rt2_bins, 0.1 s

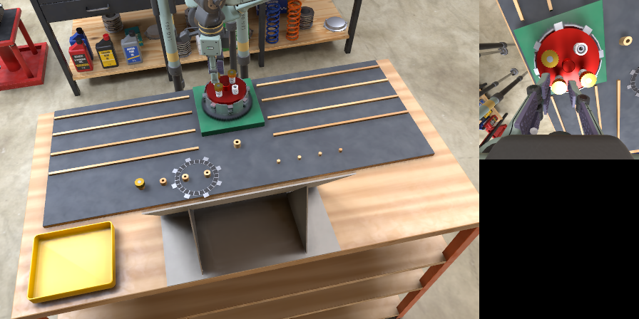R 510 -20 139, 0 0 -100, 96 -27 0, 30. Base. Camera 1438 -110 926, -60 10 -79, 20 98 -3

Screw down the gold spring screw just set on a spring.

0 128 128 129 128 128 171 191 128 128 128
